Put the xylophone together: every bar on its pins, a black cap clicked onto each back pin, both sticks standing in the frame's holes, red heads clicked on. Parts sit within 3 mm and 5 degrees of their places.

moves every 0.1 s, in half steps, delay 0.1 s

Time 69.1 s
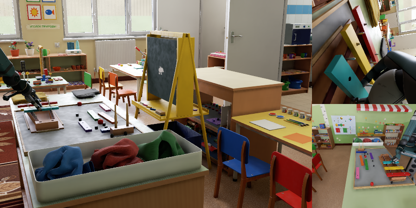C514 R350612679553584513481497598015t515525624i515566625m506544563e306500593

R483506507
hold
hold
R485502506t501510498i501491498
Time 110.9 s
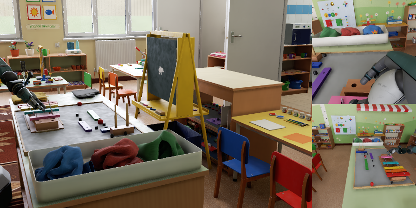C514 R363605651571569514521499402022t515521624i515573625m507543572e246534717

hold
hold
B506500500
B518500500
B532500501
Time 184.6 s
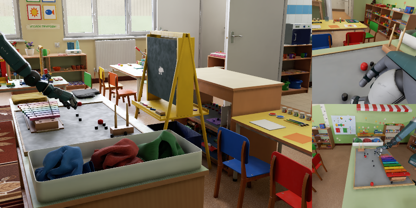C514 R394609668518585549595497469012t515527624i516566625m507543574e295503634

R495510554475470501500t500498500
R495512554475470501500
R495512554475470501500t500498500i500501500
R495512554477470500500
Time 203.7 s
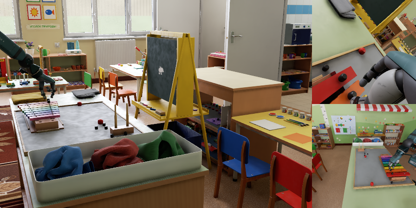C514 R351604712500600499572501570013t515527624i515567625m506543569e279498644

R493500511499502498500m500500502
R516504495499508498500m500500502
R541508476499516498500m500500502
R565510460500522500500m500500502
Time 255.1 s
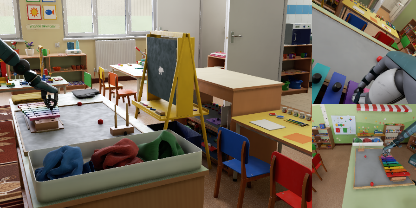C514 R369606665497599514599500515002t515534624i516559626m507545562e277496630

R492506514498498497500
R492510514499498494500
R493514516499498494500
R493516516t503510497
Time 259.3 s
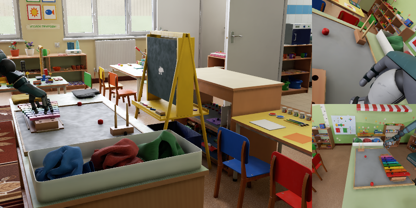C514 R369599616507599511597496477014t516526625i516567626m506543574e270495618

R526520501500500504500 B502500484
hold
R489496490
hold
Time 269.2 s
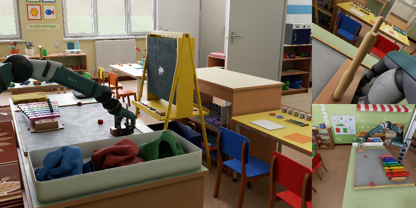C514 R465625620490597524593500538012t515527624i516566626m506543574e384541539

R500500500
hold
Rt500505500i500493500
hold
Rt500505500i500492499
Rt500505500i501492500
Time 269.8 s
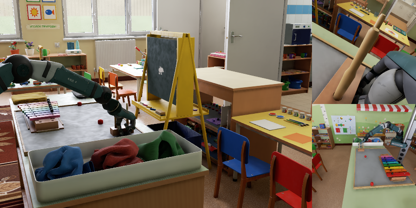C514 R465625620490597524593500538005t515531625i516560626m506543574e384541539

Rt500501500i500497500
Rt500505498i501495497m500500499
Rt501509497i502491496m500500497
Rt501510497
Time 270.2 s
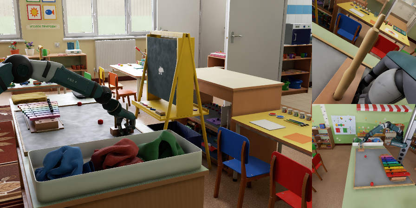C514 R465625620490597524593500538004t515532625i516557626m506544574e384541539

Rt501510497i501491497m500500497
Rm500500497
Rm500500497
Rm500500497
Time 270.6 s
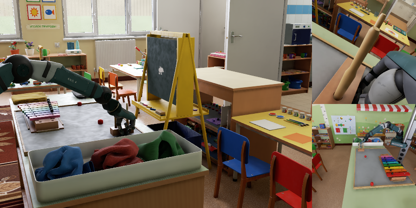C514 R465625620490597524593500538003t515533624i516557625m506544569e384541539

hold
R500494500m500500497
R500472500
R500442500m500500497
R500412500
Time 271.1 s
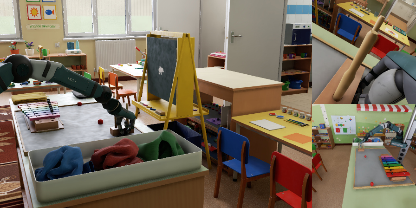C514 R465621620490597524593500538003t515533624i516557625m506544566e383538539

R500398500m500501498
R500390500
R494390501
R476396510500496500500
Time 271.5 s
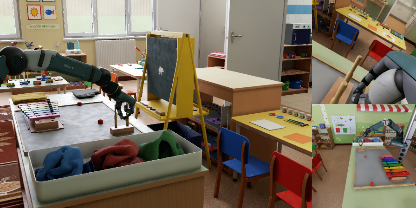C514 R465600620490597524593500538003t515533624i516557625m506545564e380531536

R453410518500492500500
R427438529500488500500
R407466536500486500500
R399490541500484500500
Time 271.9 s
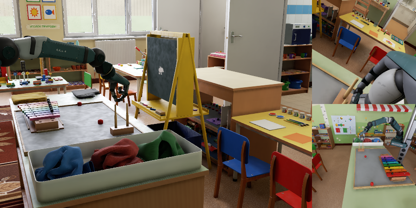C514 R454585624489597523590500543003t515533624i516557625m506545564e372522535

R397504542500484500500
R397516542500484500500
R397524542498484501500
R397528542498484501500
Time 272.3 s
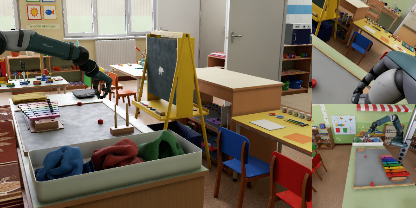C514 R434586632487597522585499553003t515533624i516557625m506545564e363517535

R397530542500484500500
R399532541500484500500
R399534541500482500500
R399534541500482500500
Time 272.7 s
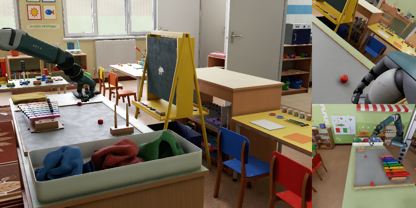C514 R413592640484597520578500563003t515533624i516557625m506545564e356515538

R399532541500482500500
R399532541501484502500
R398534539499484503500
R400532540500482500500
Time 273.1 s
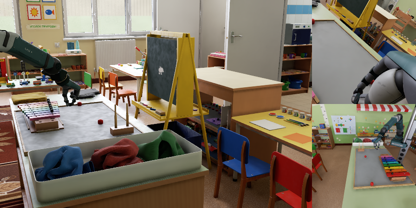C514 R393599648481597518570500572003t515533624i516557625m506545564e350516542

R406530537500484500500
R423524531500486500500
R443518522500490500500
R468508512
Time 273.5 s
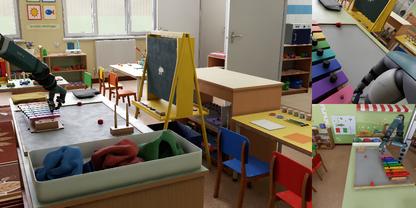C514 R376605655480597516561500579003t515533624i516557625m506545564e346518546

hold
hold
R500500500
hold
R500504500
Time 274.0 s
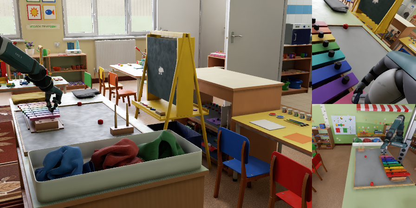C514 R374606656479597515560500580003t515533624i516557625m506545564e345518547

R500508500497498499500
R500512500
R500514500
R499514498
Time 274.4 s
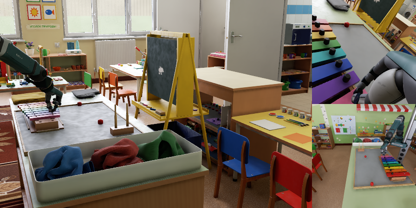C514 R374608656480597514560501580003t515533624i516557625m506545564e345519547

R500512500
R500508500
hold
hold
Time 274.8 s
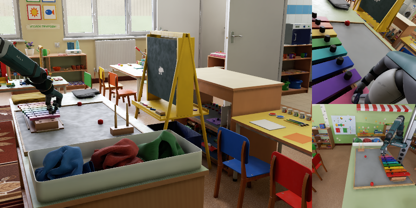C514 R374610656480597514560501580003t515533624i516557625m506545564e345520548

hold
Rt501505499i501496499
R500502500t500499500i500499500
Rt500498500i500502500
R500498500t500496500i499504500
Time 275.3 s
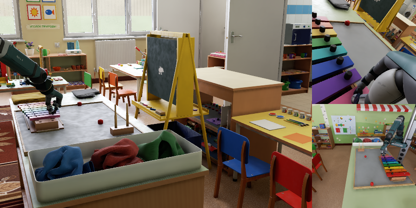C514 R374610656480597514560501580006t515531624i516558626m506545564e346520548

R500484500t500494500i499509500m500500502
R500472500i499508500m500498504
R500470500t500498500m500499503
R499476498i500501500m500498505
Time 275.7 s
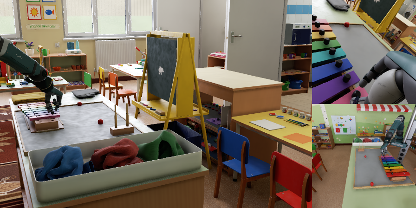C514 R374606656480597514560501580014t515526624i515567626m506544567e345518547

Rt500501500m500498504
Rm500499504
R500500500
Rm500500502
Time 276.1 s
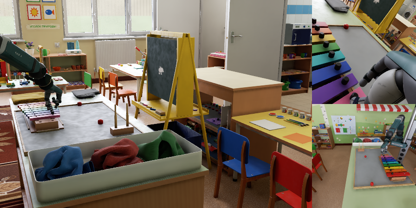C514 R373604656479597514560501580013t515527624i515567626m507542571e345518546

R500496500m500501502
R500480500
R500460500
R501444497m500501501
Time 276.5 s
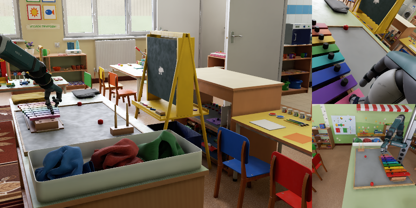C514 R373600656479597514560501580013t515527624i515567626m507543573e345517545

R500438500
R500448500
R500462500
R500480500
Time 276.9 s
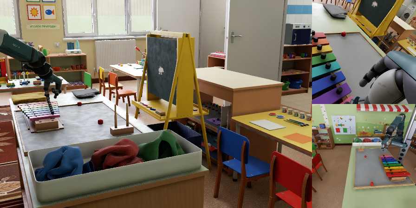C514 R374590656480597514560501580013t515527624i515567626m507543574e344514543

R500492500
hold
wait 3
R499502498
hold
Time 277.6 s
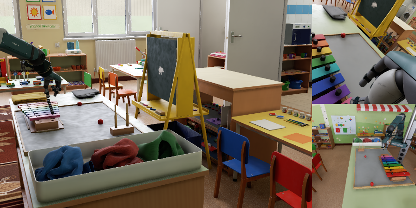C514 R374589656480597514560501580013t515527624i515567626m507543574e344514542

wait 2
B500500498
B500500491
B500500479
R503498498 B500500467
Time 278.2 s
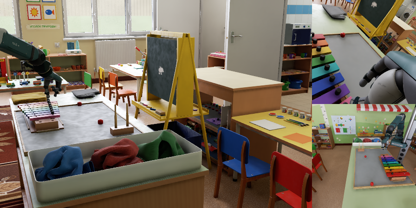C514 R376589655480597514561501579013t515527624i515567626m507543574e345514541

B500500456
R502500499 B500500447
B500500438
R502500499 B500500431
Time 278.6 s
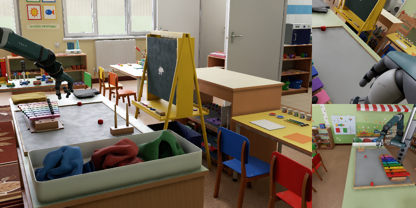C514 R397589645482597517571501571013t515527624i515567626m507543574e352514536

B500500424
B500500420
B500500417
B500500416
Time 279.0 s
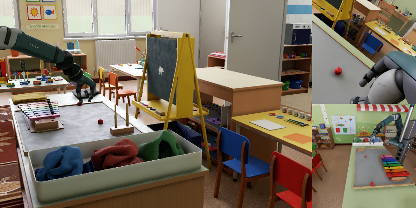C514 R428589623486597520584501554013t515527624i515567626m507543574e360514526

B500500416
R501500497 B500500417
B500500420
B500500425
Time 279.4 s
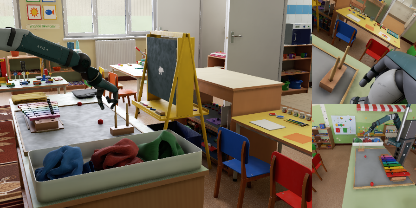C514 R455589592491597523595501533013t515527624i515567626m507543574e367514514

R498498501 B500500432
B500500440
B500500449
R500500500 B500500458
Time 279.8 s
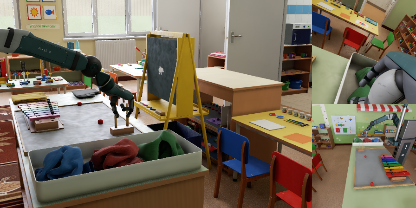C514 R471589563496597524599501514013t515527624i515567626m507543574e370514504

B500500469
R498500501 B500500480
B499500492
R499500503 B493500498
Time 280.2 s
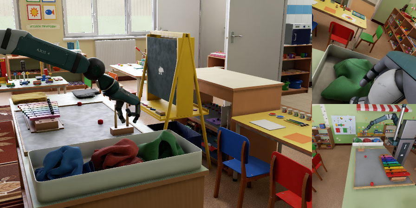C514 R476589550498597525600501506013t515527624i515567626m507543574e370514500

B481500501
B467500501
B454500501
B444500501
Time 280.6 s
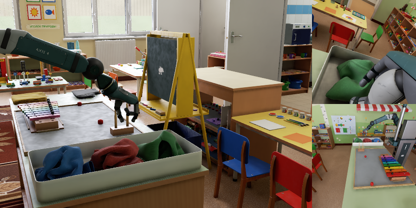C514 R472589559497597525600501506013t515527624i515567626m507543574e365514511

B437500501
B433500500
B434500500
B438500500
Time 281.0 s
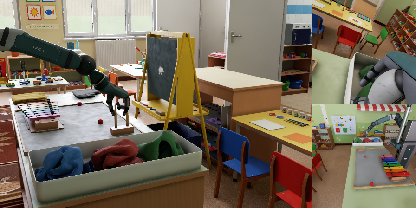C514 R461589582497597525600501507013t515527624i515567626m507543574e354514535

B446500501
B456500500
B468500500
B481500499
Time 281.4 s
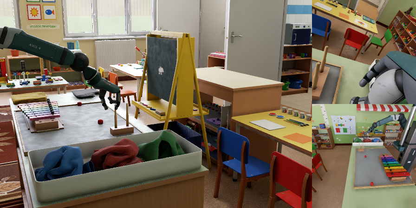C514 R454590602497597525600502507013t515527624i515567626m507543574e345513551

B492500503
B499500511
B501500521
B501500533
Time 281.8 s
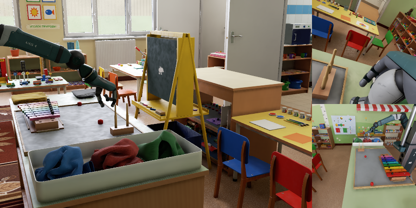C514 R448587604498597526600500509013t515527624i515567626m507543574e344513555

R496506521 B501500543
B501500553
R493500516 B501500561
B500500569
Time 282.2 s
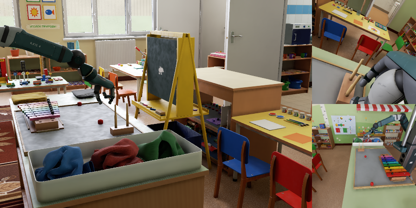C514 R441589625493597525598501522013t515527624i515567626m507543574e342514563

R489500516 B500500575
B500500580
B500500583
B500500584
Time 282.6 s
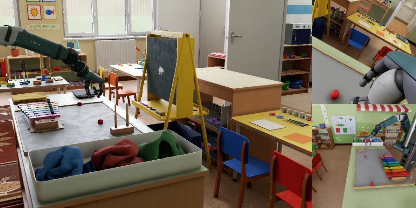C514 R420589657488597523591501542013t515527624i515567626m507543574e337514575

B500500584
B500500583
R485502511 B500500580
B500500576
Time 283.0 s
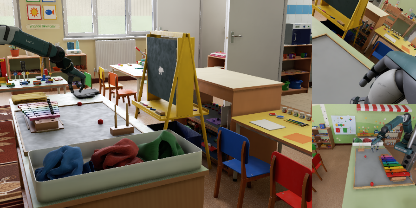C514 R390589685483597519578501562013t515527624i515567626m507543574e329514586

B500500569
B500501562
R487502505 B500501553
B500501543
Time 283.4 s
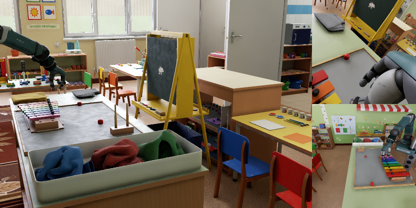C514 R361589703480597516565501576013t515527624i515567626m507543574e321514593

B500501532
B500501522
R487502505 B500501511
hold
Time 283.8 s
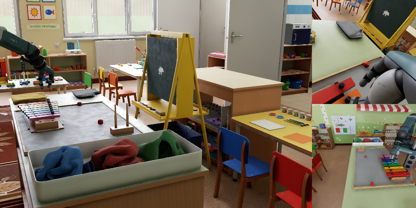C514 R348589708479597514558501581013t515527624i515567626m507543574e318514595

R486502504
hold
hold
hold
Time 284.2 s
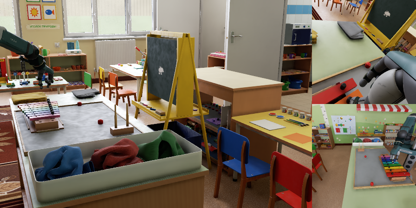C514 R348589708479597514558501581013t515527624i515567626m507543574e318514595

R484516516498492492500t500505500i500494500 B500500500
R483530531494482485500
R483544542492474482500t500505500i500493500
R482548545491472480500t500504500i501493500
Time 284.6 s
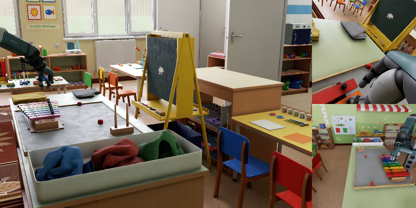C514 R349593711483598510551500586007t515531624i515562626m507543574e319519600

R483548542491470477500t500504500i501493500
R483546542492470479500t500504500i501493499
R483538535494476482500t500504500i501494499
R486528527495484487500t500504500
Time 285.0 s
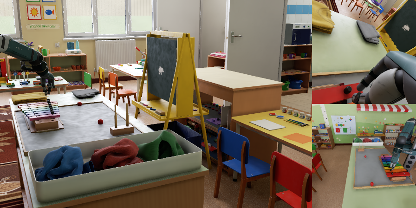C514 R349602719496600502532500595000t515535624i516553626m507543574e320528608

R486514515498492492500t500505500
Rt500505500
Rt500505500
Rt500503499i500497499m500500499
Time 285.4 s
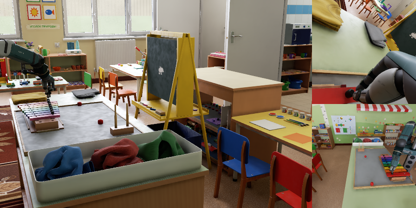C514 R349605721500600500526500597000t515539625i517552626m507543574e320531610

R486502504t500503499i500496499m500500498
Rm500500498
R483502503i501496499m500500498
R480502505
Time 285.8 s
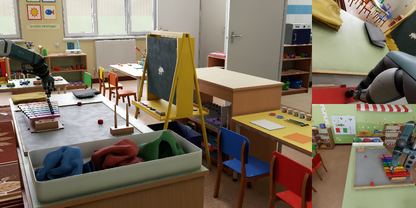C514 R349605721499600500526500597000t515540625i517551626m507543572e320531610

R478504506t500504499m500500499
R478504506
hold
hold
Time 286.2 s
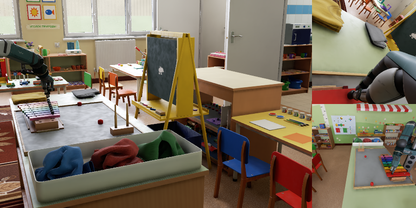C514 R348605721499600500526500597000t515539625i517551625m507543571e319531610

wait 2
Rt500503499
hold
Ri500497499
hold
Ri500498499
hold
Rt500503499i500501500m500500501
R486506504t500503499m500500502
R484512505
R484520505m500500502
